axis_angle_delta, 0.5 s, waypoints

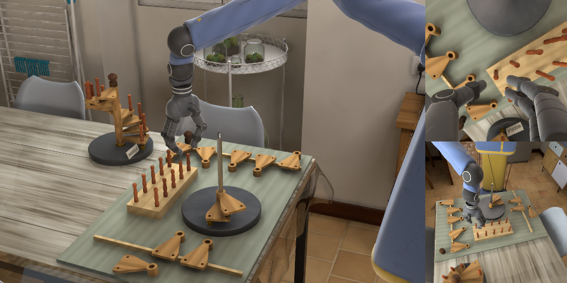R 909 -125 882, 0 0 -100, 35 94 0, 38, tips 0 -31 177, 15 30 178, -15 29 178. Base. Camera -166 1087 1735, 55 -69 -46, -79 -61 -3

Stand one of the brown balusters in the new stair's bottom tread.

position: -0.3 -0.2 -1.7; gripper: 2.6; thumb: 0.0 0.5 0.0; index: 0.0 -0.9 0.0; middle: 0.0 -0.5 0.0
base: 0.0 0.0 0.0
